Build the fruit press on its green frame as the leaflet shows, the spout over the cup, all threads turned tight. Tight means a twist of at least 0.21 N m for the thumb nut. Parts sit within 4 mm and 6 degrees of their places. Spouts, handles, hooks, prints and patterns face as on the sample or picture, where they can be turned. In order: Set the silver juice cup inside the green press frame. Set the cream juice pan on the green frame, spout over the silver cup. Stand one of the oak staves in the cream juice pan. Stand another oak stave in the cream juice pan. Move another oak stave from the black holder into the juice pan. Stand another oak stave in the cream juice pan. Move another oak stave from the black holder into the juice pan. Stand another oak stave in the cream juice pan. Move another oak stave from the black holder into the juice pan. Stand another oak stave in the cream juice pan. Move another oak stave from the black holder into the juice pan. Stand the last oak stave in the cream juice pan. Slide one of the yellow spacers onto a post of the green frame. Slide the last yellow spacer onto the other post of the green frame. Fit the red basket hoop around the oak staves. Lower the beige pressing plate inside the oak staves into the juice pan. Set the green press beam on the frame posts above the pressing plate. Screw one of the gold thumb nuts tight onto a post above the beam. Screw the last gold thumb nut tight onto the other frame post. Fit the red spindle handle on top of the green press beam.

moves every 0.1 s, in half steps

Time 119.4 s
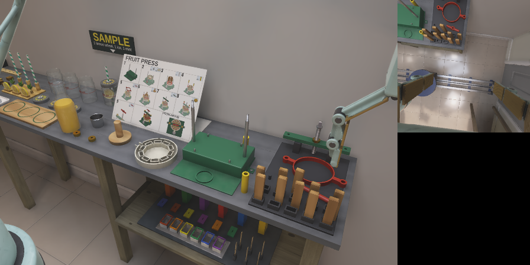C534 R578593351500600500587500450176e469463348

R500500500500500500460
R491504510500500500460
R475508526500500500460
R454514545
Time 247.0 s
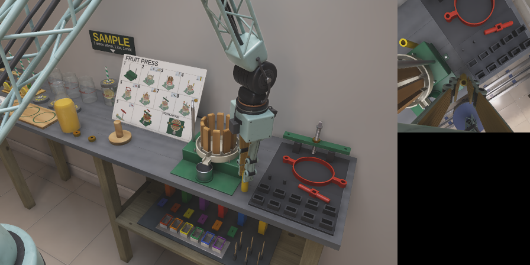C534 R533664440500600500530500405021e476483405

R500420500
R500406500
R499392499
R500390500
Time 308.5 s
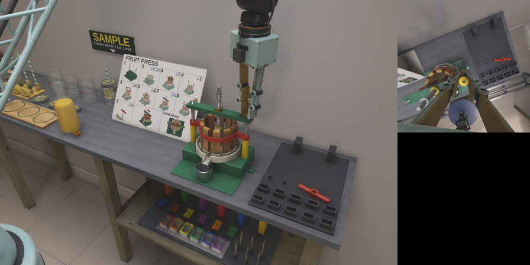C534 R536624468500600499545499411029e459472409

R500502500500582500500
R500502500500582500500
R500502500500582500500
R500502500500582500500
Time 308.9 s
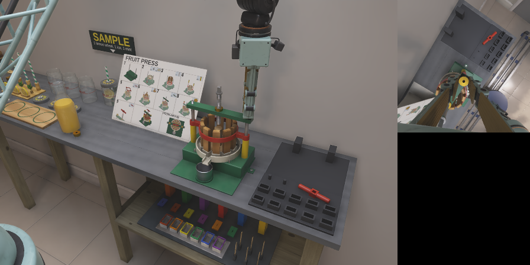C534 R536624468499600500484499401029e460472409

R500502500500582500500
R500502500500582500500
R500502500500582500500
R500502500500582500500
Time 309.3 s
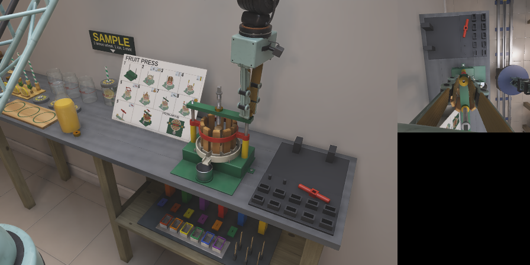C534 R536624468499600500429499429029e460472409

R500502500500582500500
R500502500500582500500
R500502500500582500500
R500502500500582500500
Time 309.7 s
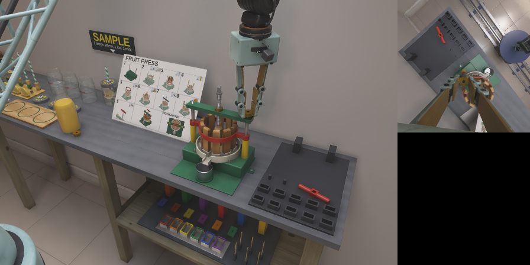C534 R536624468499600500401499484029e460472408

R500502500500582500500
R500502500500582500500
R500502500500576500500
R500502500500566500500
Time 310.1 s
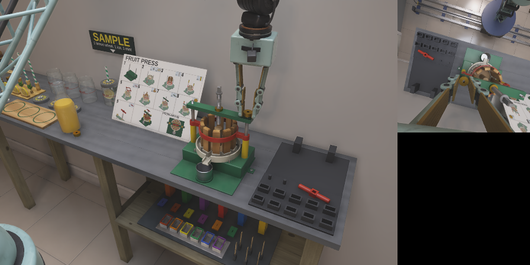C534 R536624468500600501409499542029e460472408

R500502500500552500500
R500502500500538500500
R500502500500524500500
R500502500500512500500
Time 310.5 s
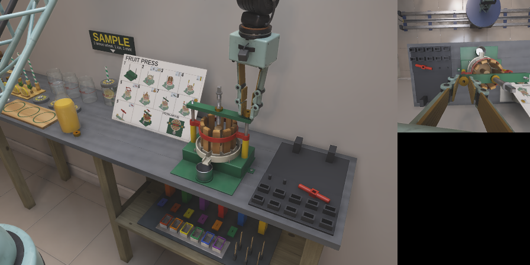C534 R536624468500600501423499564029e459472408

hold
hold
R500502500500498500510
R500502500500498500508
hold
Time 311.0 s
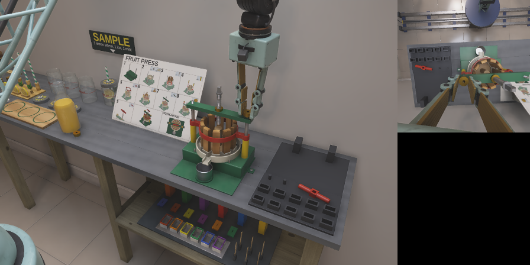C534 R536624468500600501424499564034e459472408

hold
R500500500500498500500
R500500500500490500500
R501500501500476500500
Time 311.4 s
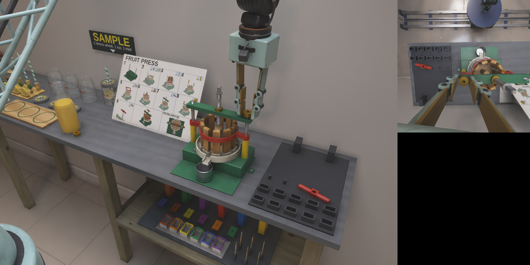C534 R536624468500600501420499560037e460472408

R501500501500452500500
R500500500500432500500
R500500500500422500500
R500500500500420500500
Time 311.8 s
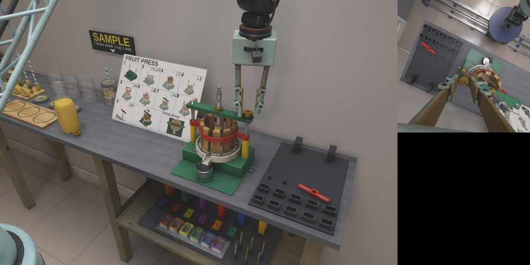C534 R536624468499600501401499512037e460472408

R500502500500420500500
R500500500500422500500
R500500500500422500500
R500500500500420500500
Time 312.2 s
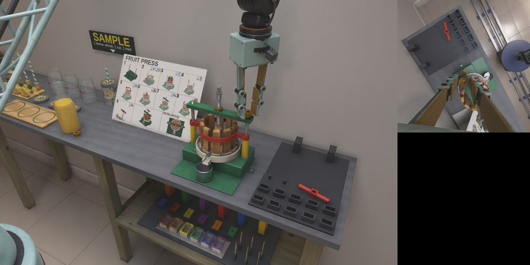C534 R536624468499600500411500454037e460472409

R500500500500420500500
R500500500500420500500
R500500500500420500500
R500500500500420500500
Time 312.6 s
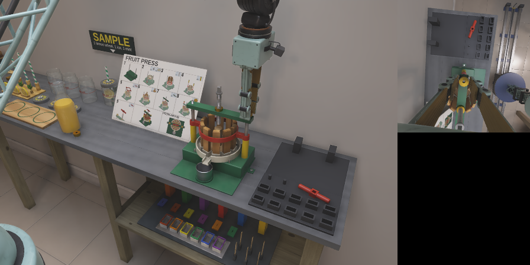C534 R536624468500600500454500411037e460472409

R500500500499422499500
R500500500499422499500
R500500500500420500500
R500500500500420500500
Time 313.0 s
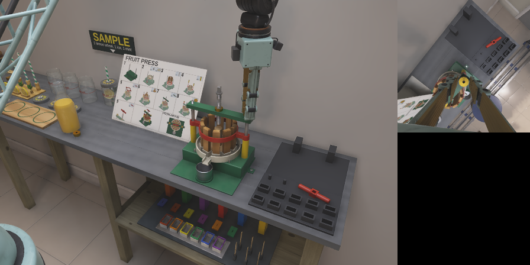C534 R536624468500600500513500401037e460472409

R500500500500420500500
R500500500500420500500
R501500499500422500500
R500500500500422500500
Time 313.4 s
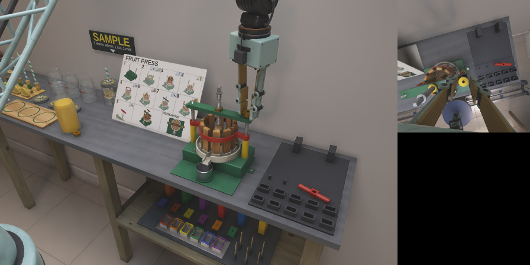C534 R536624468501600500567500426037e459472409

R499500501500420500500
R500500500500420500500
R500500500500420500500
R500500500500422500500
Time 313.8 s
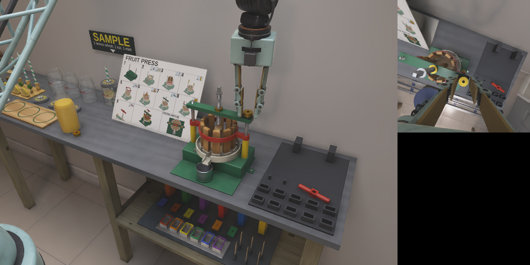C534 R536624468500600500597500478037e459472408

R500500500500422500500
R500500500500420500500
R500500500500420500500
R500500500499420499500
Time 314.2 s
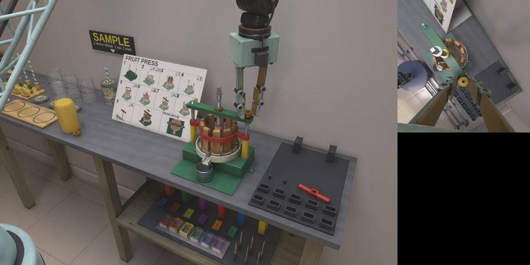C534 R536624468500600500593499538037e459472408

R500500500499420499500
R500500500500422500500
R500500500500422500500
R500500500500420500500
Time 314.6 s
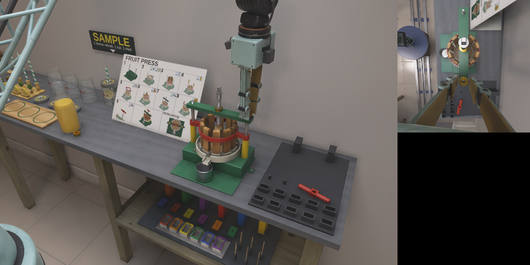C534 R536624468501600500555499584037e459472408

R500500500500420500500
R500500500500420500500
R500500500500422500500
R500500500500430500500
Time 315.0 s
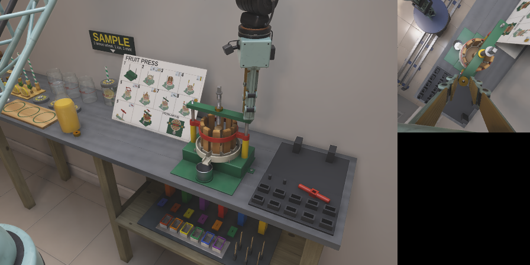C534 R536624468500600501498499600037e459472408

R500500500500440500500
R500500500500454500500
R500500500500468500500
R500502500500482500500
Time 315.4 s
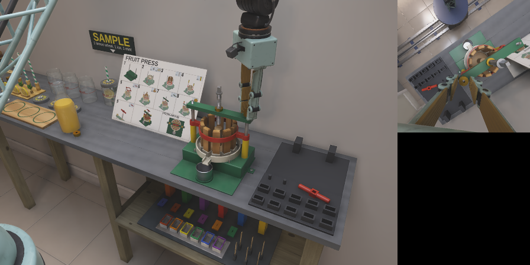C534 R536624468500600501467499594037e459472408

R500500500
R500500500
R500500500500500500489
hold
R500500500
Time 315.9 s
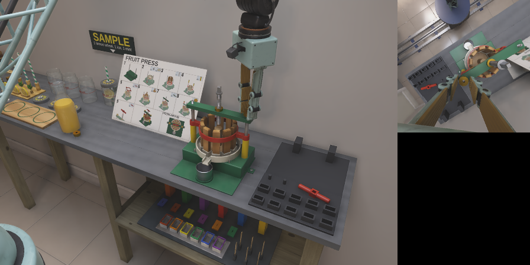C534 R536624468500600501465499594034e459472408

hold
R500500500500502500500
R500500500500528500500
R500500500500562500500
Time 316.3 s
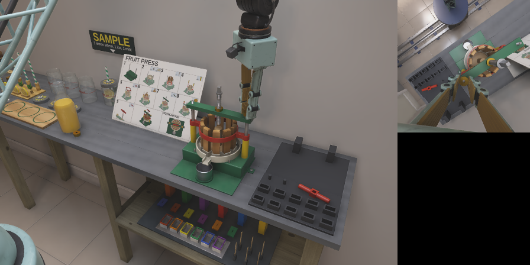C534 R536624468500600501474499596028e459472408

R500500500500578500500
R500500500500580500500
R500500500500580500500
R500500500500578500500
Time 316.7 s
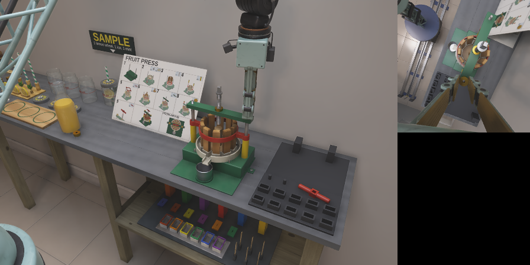C534 R536624468501600500533499595028e459472408

R500498500500578500500
R499498501500578500500
R499498501500578500500
R501498501500578500500
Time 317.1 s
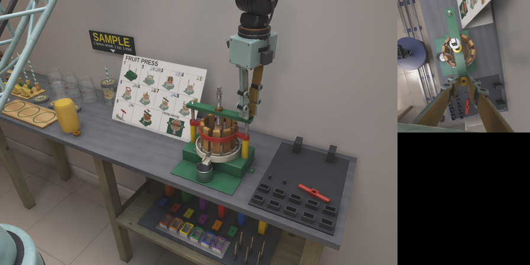C534 R536624468501600500580499560028e459472408

R501498501500578500500
R501498501500578500500
R501498501501578499500
R501498501501578499500
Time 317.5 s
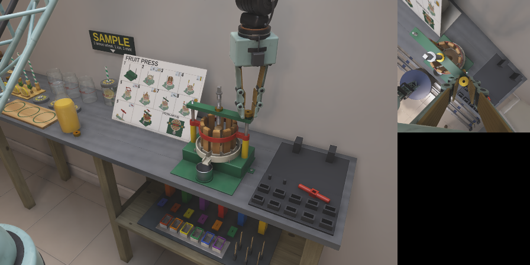C534 R536624468501600500600499504028e459472409

R501498501500580500500
R501498501500582500500
R501498501501582499500
R501498501501580499500
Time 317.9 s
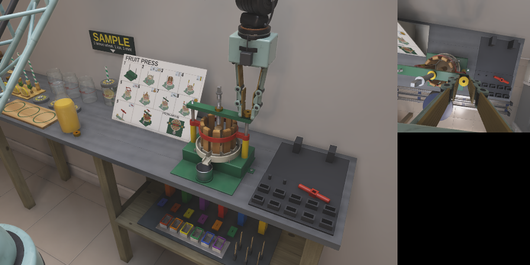C534 R535624468500600499584499446028e459472409

R501498501500582500500
R501498501500582500500
R501498501501582499500
R503498500501582499500
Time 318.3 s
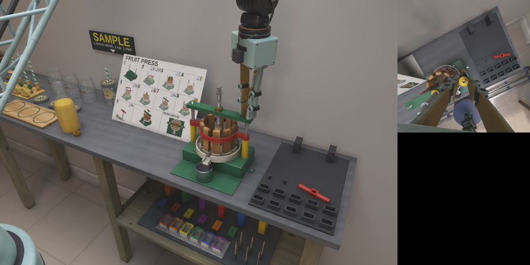C534 R535625468500600499536500407028e460472409

R503498500500582500500
R503498500500580500500
R503498500499580499500
R503498500499582499500
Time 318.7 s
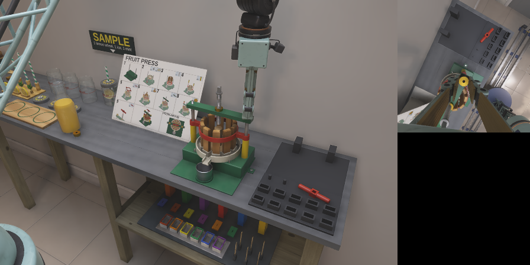C534 R535625468499600499475499403028e460473409

R503498500501582499500
R503498500501582499500
R503498500500582500500
R503498500499580499500
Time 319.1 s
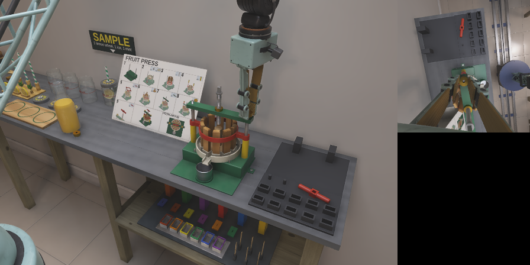C534 R536625468499600500423499436028e460473409

R501498499499580499500
R501498499500582500500
R501498499500582500500
R501498499500582500500
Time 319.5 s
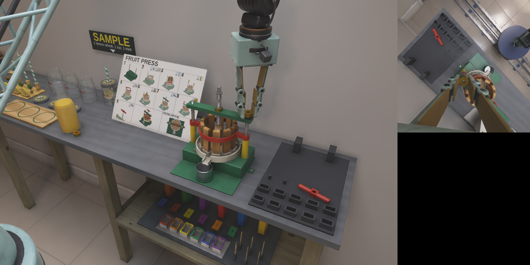C534 R536625468499600500400499493028e460473409

R501498499500580500500
R501498499500576500500
R501498499499566499500
R501498499500552500500
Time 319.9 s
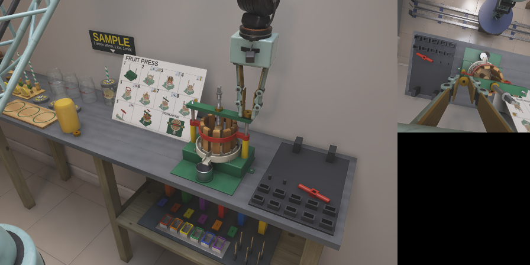C534 R536625468499600500412499548028e460473409

R500498500500538500500
R500498500500524500500
hold
R501496499500502500500
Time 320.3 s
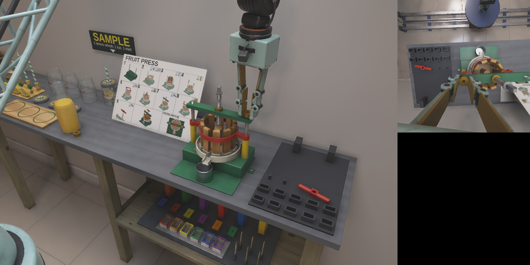C534 R536625468499600501423499564028e460473408

hold
hold
R500496500500500500509
hold
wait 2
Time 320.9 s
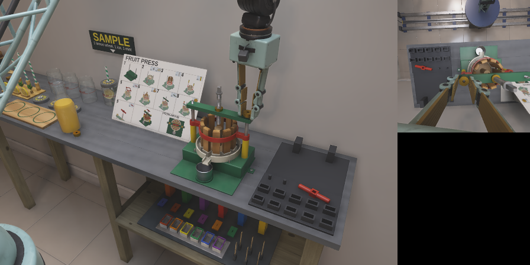C534 R536624468499600501424499564038e460472408

hold
hold
R499502499500494500500
R500504500500484500500
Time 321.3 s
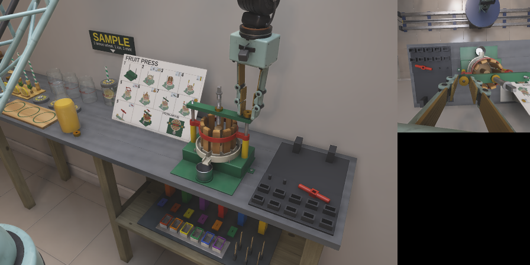C534 R536624468499600501422499563037e460472408

R500504500500466500500
R500502500500442500500
R500498500500426500500
R500498500500420500500
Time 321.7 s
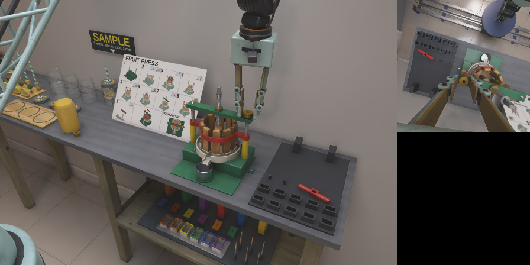C534 R536625468499600500404499528037e460473409

R500500500500420500500
R500500500500420500500
R500500500500420500500
R500500500500420500500
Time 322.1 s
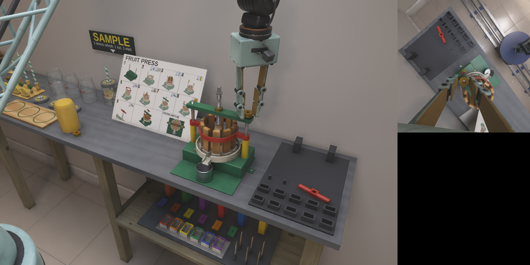C534 R536625468499600500405499468037e460473409

R500500500500420500500
R500500500500422500500
R500500500500422500500
R500500500500420500500
